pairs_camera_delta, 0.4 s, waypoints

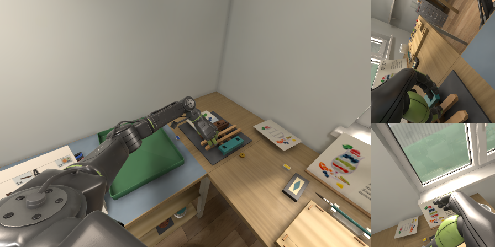R 440 61 180, -12 -15 98, 99 -3 12, 96, tips 15 -12 123, 21 106 124, 4 106 125, -13 107 122, -28 104 102. L 120 89 718, 36 53 77, -54 -56 64, 22, tips 15 -28 125, 24 -65 125, 7 -65 125, -10 -40 66, -21 -39 59. Base. Head 29 41. Camera 628, 0 -75 -66

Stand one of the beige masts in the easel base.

R: position x=+0 y=+0 z=+0 | L: position x=+6 y=+29 z=+34 rotation rx=-0.1 ry=-0.4 rz=+0.3 grip=-1 thumb thumb_x=+0 thumb_y=-1 thumb_z=-1 index index_x=+0 index_y=+1 index_z=+0 middle middle_x=+0 middle_y=+1 middle_z=+0 ring ring_x=+0 ring_y=+0 ring_z=+0 little little_x=+0 little_y=+0 little_z=+0 | base forward=+0 left=+0 turn_left=+0.0
